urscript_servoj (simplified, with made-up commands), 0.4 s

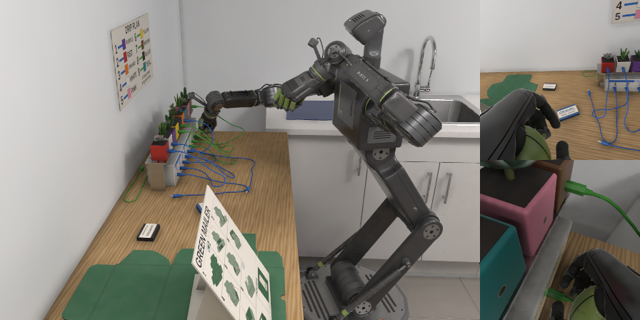R joints 65 34 -58 69 31 -98 136, 638 -349 29, 45 9 -89, -22 -96 -20, 9, tips 17 30 106, 18 65 108, 6 43 74, -10 41 64, -22 39 57. L joints 135 75 -91 124 97 -83 76, 393 248 336, 11 -41 -90, -96 -27 0, 9, tips 17 -30 107, 18 -64 108, 6 -43 74, -10 -40 66, -21 -39 60. Torso joints 433. Base. Camera 729 1534 764, -14 -90 -41, -99 15 -1
right: servoj([1.1379, 0.5935, -1.0174, 1.2105, 0.5334, -1.7187, 2.3760])
right: rq_move(231)
right: set_thumb([0.017, 0.030, 0.106])
right: set_index([0.018, 0.065, 0.108])
right: set_middle([0.006, 0.043, 0.074])
right: set_ring([-0.010, 0.041, 0.064])
right: set_little([-0.022, 0.039, 0.057])
left: servoj([2.3516, 1.3041, -1.5847, 2.1576, 1.6975, -1.4519, 1.3328])
left: rq_move(231)
left: set_thumb([0.017, -0.030, 0.107])
left: set_index([0.018, -0.064, 0.108])
left: set_middle([0.006, -0.043, 0.074])
left: set_ring([-0.010, -0.040, 0.066])
left: set_little([-0.021, -0.039, 0.060])
set_torso([0.433])
set_base([0.000, 0.000, 0.0000])

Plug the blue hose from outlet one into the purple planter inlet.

right: servoj([1.1260, 0.6176, -1.0095, 1.2596, 0.5378, -1.7183, 2.3742])
right: set_index([0.017, 0.064, 0.108])
right: set_ring([-0.010, 0.040, 0.066])
right: set_little([-0.022, 0.039, 0.060])
left: servoj([2.3509, 1.3027, -1.5852, 2.1562, 1.6968, -1.4513, 1.3323])
left: rq_move(232)
set_base([0.000, 0.000, 0.0005])
